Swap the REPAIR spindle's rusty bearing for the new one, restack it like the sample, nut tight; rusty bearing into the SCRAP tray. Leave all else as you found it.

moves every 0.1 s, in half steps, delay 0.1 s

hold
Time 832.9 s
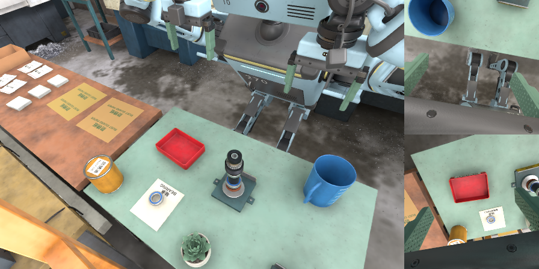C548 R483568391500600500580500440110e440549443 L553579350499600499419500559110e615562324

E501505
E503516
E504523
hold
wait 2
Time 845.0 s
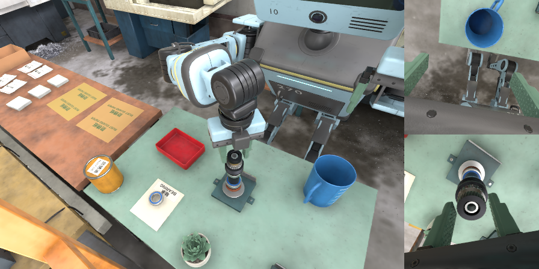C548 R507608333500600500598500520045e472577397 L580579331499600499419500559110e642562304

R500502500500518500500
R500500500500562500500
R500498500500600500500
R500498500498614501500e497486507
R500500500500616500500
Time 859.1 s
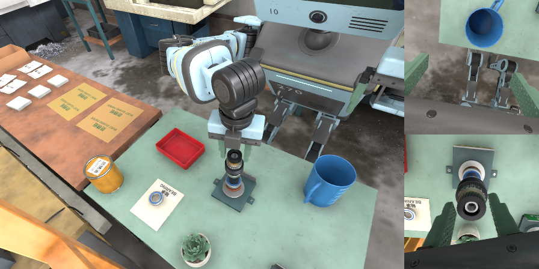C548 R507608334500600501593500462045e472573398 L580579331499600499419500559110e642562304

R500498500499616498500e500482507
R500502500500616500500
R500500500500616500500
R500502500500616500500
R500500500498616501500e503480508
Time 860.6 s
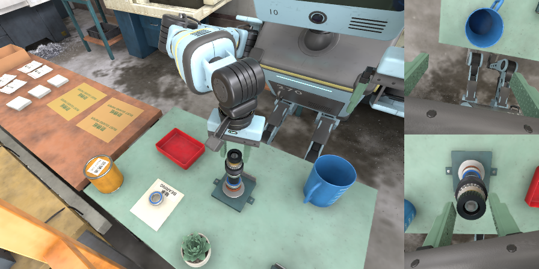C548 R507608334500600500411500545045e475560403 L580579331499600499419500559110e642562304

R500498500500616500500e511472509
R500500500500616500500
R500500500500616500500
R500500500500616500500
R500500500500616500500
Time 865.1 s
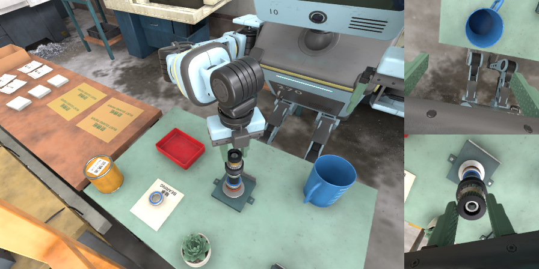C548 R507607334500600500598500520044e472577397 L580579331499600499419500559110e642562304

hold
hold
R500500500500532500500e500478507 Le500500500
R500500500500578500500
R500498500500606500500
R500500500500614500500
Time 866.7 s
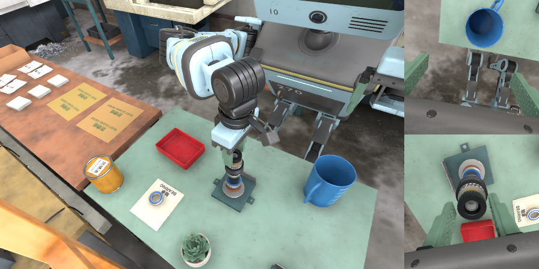C548 R507607334500600501430500428045e473567400 L580579331499600499419500559110e642562304

R500500500500616500500
R500498500499616498500
R500500500499616498500e504478509
R500500500500616500500
R500500500500616500500
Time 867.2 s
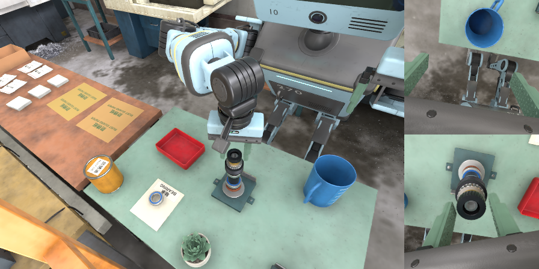C548 R507607334500600500404500529045e474563402 L580579331499600499419500559110e642562304

R500500500500616500500
R500500500500616500500
R500500500500616500500e512472506
R500500500500616500500
R500498500500616500500
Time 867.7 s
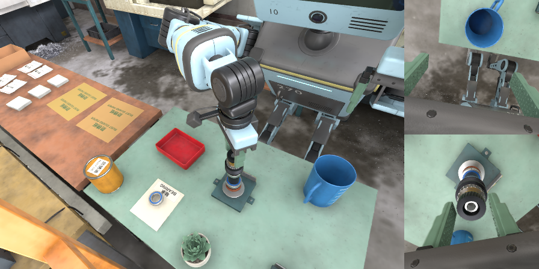C548 R507607334500600500481500598045e476557403 L580579331499600499419500559110e642562304

R500500500500616500500
R502500499500616500500
R500500500500596500500
R500500500500564500460
R500500500500534500460
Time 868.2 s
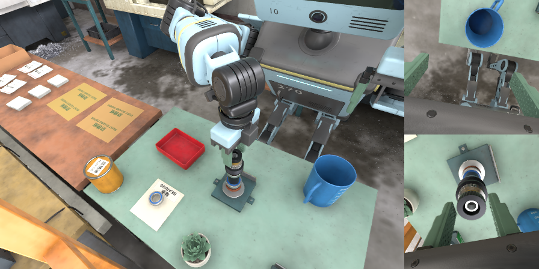C548 R507607333500600500571500571045e479551405 L580579331499600499419500559110e642562304

R500500500500512500460
R500500500500502500490
R500500500500498500490
R500500500500468500490e489518495
R500500500500422500500e478540489
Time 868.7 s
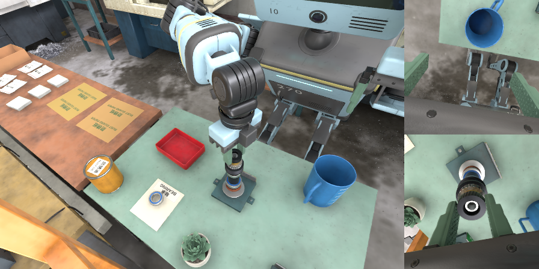C548 R507607333500600500575500566035e480550405 L580579331499600499419500559110e642562304

R500500500500396500500
R500498500500392500500e492516496
R501498502500392500500
R500498500500388500500
R500500500500384500500
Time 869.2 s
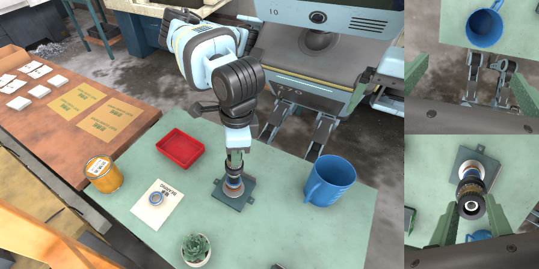C548 R507607333500600500490500599035e476557403 L580579331499600499419500559110e642562304

R500498500500382500500
R500498500501380502500
R500498500501380502500e497514495
R500498500500382500500
R501498502500382500500
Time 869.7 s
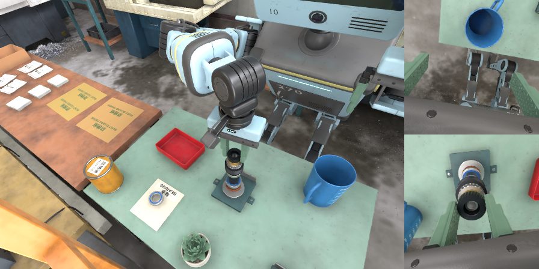C548 R507607333500600500406500535035e474563401 L580579331499600499419500559110e642562304

R500500500500380500500
R500500500502380499500
R500498500500382500500
R500498500500382500500e499510496
R500498500500382500500
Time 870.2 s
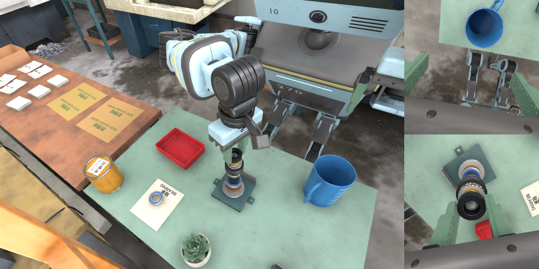C548 R507607333500600500427500431035e473569400 L580579331499600499419500559110e642562304

R501498502500380500500
R500498500500380500500
R500498500500382500500
R500500500500382500500e499508498
R500500500500380500500
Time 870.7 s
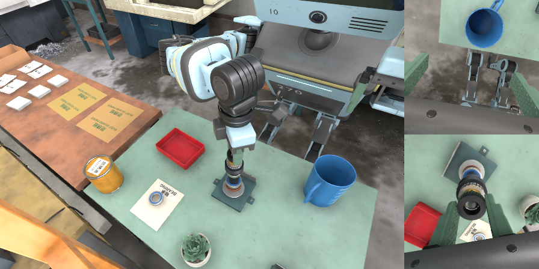C548 R507606334500600500530500404035e472573398 L580579331499600499419500559110e642562304

R500498500501380502500
R500498500501382502500
R500498500500382500500
R500498500500380500500
R501498502500398500500
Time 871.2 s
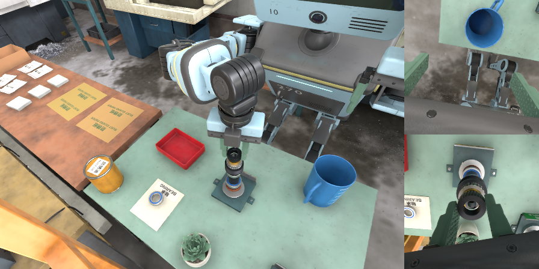C548 R507606334500600500599500484035e472576397 L580579331499600499419500559110e642562304

R500500500500444500500
hold
hold
R501488502e501480504
R501474502e504466509
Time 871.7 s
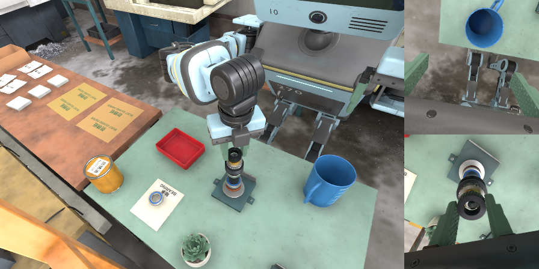C548 R507606334500600500598500520035e472577397 L580579331499600499419500559110e642562304

R500462503500502500500e507460510
R499464508500506500500e504468509
R497484524500516500500e490484517
R496508542500528500500e472488537
R491532560500540500500e459490553
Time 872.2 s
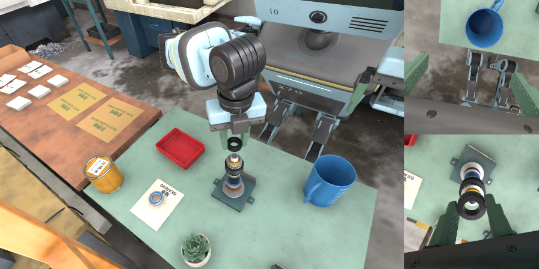C548 R507600337500600500599500512035e472569400 L580579330499600499419500559110e642562304

R489546574500552500500
R491560577502558499500
R492570572502560499500
R492580562500560500500
R492584555500560500500e470530544
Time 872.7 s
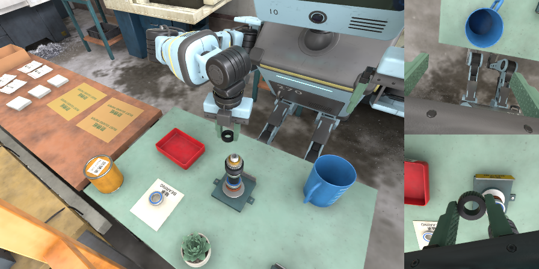C548 R504615356500600500593500462035e460572415 L580579331499600499419500559110e642562304

R494588551502558499500e473530541 Le500500500
R493588549502558499500e475540537
R493584546500558500500e479546532
R494582543500554500500
R496570530500538500500
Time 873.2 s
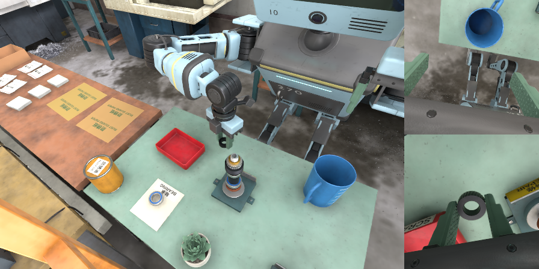C548 R503639370500600500559500419035e453582426 L580579331499600499419500559110e642562304

R499558516500520500500
R500544507500508500500
R500530503
R500520500
R500514500
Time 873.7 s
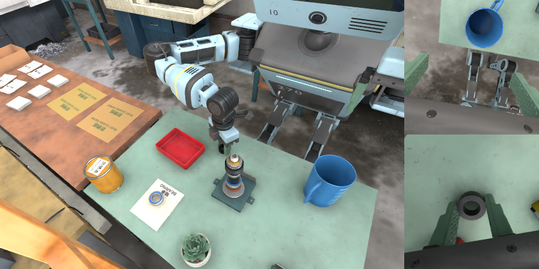C548 R502652373500600500547500412035e451590429 L580579331499600499419500559110e642562304

hold
R499504498
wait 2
R500502500500500500510
R500500500500500500514
hold
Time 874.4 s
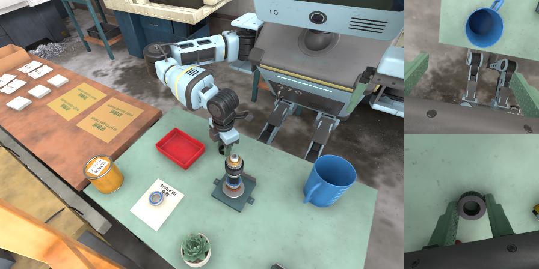C548 R502653373500600501547500412043e451591429 L580579331499600499419500559110e642562304

R499496498
R500486500
R500472500
R502454496498506497500
R503442490497514492517e500470510
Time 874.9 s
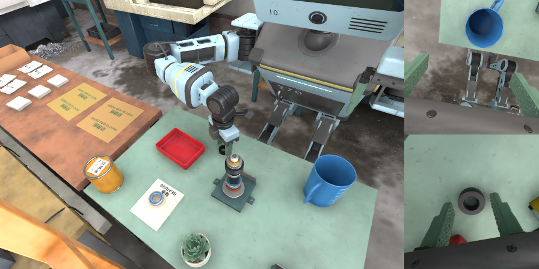C548 R502649373500600500547500412049e451590429 L580579331499600499419500559110e642562304

R504442478495532482500
R505448465492550471500
R504454458490558468500
R505456455489560466500
R507458454489560466500e495502521
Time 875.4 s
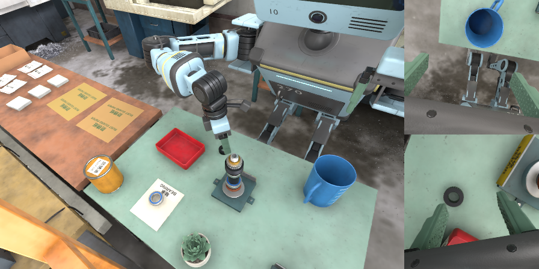C548 R504634365520597489508487401066e450586433 L580579331499600499419500559110e642562304

R505458455489558466500e495498523
R504456453489560466500
R502456454489560466500
R501454453489560466500
R501456453489560466500
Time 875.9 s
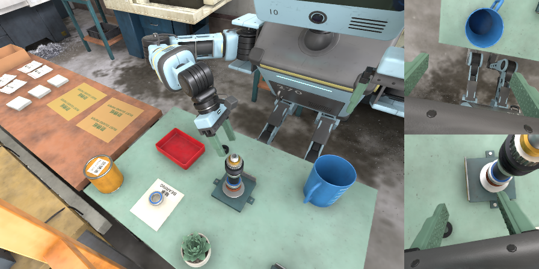C548 R504622352535586463449484415066e449586439 L580579331499600499419500559110e642562304

R499456454489560466500e500492510
R498458455489558466500e500490507
R499464464490548473500e501488504
R499474474493534480500
R498484487497518490500
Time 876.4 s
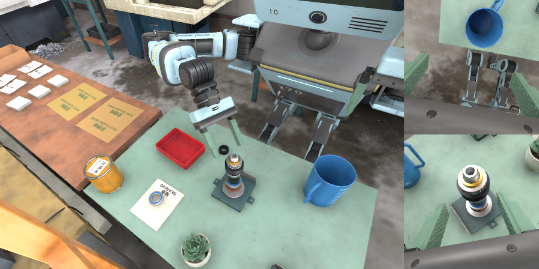C548 R504611341532571437412498452066e448585441 L580579331499600499419500559110e642562304

R499496496499506496500
hold
hold
R503506493
R507514485
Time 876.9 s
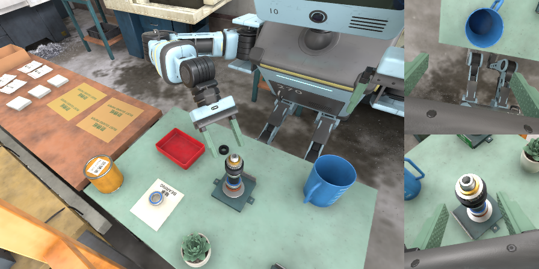C548 R504610340531569435410500457066e448584441 L580579331499600499419500559110e642562304

R512522475
R516526467500500500496
R514522471
R509514479
hold
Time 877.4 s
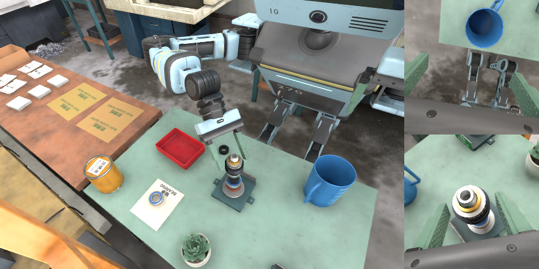C548 R507616333531569435410500457062e450586433 L580579330499600499419500559110e642562304

hold
R500500500
R500500500500500500492
hold
hold
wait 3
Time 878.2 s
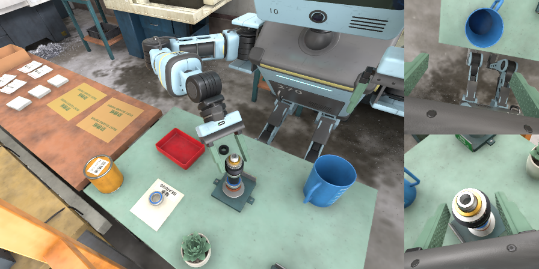C548 R508616332531569435410500457055e450586432 L580579331499600499419500559110e642562304

hold
hold
R500500500500500500460
R500500500500500500460
R500500500500500500490
R500500500500500500490
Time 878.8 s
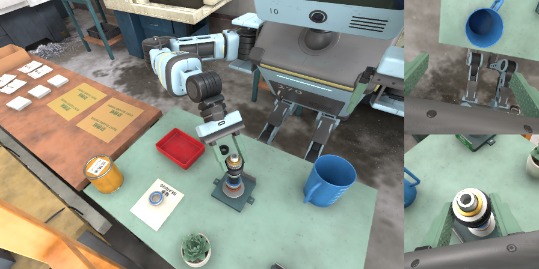C548 R508616332531569435410500457047e450586432 L580579331499600499419500559110e643562304

R500500500500500500490
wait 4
R500496500
R500492500
R500486500
R500478500
R500466500
R498452501
R500436503e506468498
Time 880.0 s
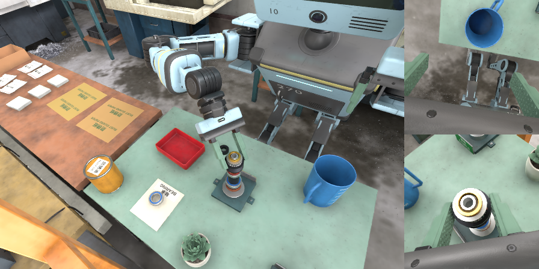C548 R508612332531570435410500457047e450585432 L580579331499600499419500559110e642562304

R501428502e506460498
R503432500
R509444499
R520460498
R532478497
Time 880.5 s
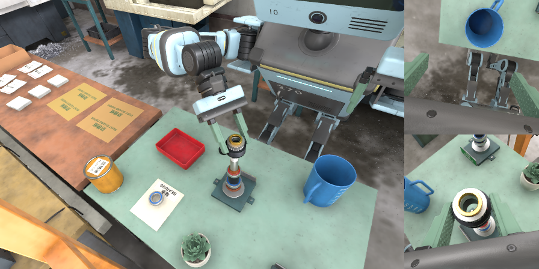C548 R508596332531570435410500457047e452576431 L580579331499600499419500559110e642562304

R547494494
R559510493
R557528494
R550544494
R544560496500500500500e507510475
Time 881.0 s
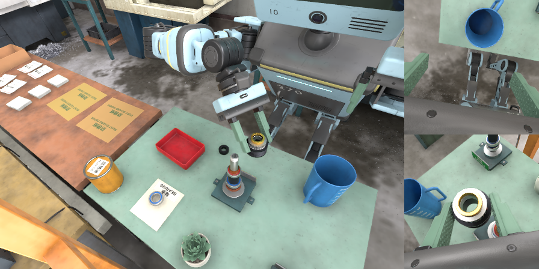C548 R521596330531569435410500457047e456574423 L580579330499600499419500559110e642562304

R539570497
R537572496
R535574497
R535574497e510536469
R532576497e511534470
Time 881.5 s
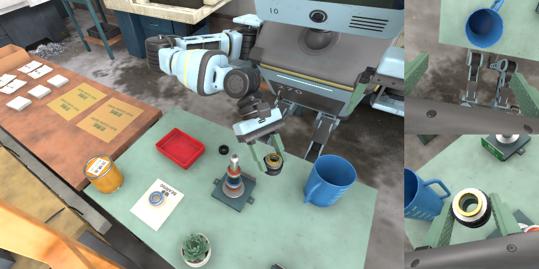C548 R532615329531570435410500457047e458580415 L580579330499600499419500559110e643561304

R528578498e510542473
R525576497e510548476
R522576499e509552479
R517568500e510548483
R510558500e506542491
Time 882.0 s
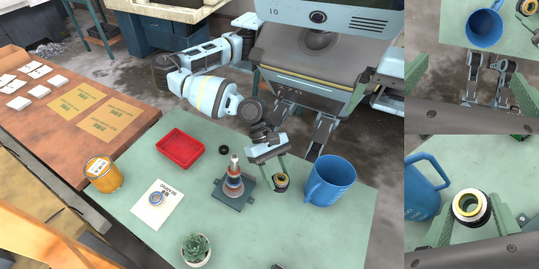C548 R539637328531570435410500457047e461592408 L580579330499600499419500559110e642562304

R504546499e504532495
R501534502e502526499
R501522502e501518502
R498514501e501512502
R500510500e500508500
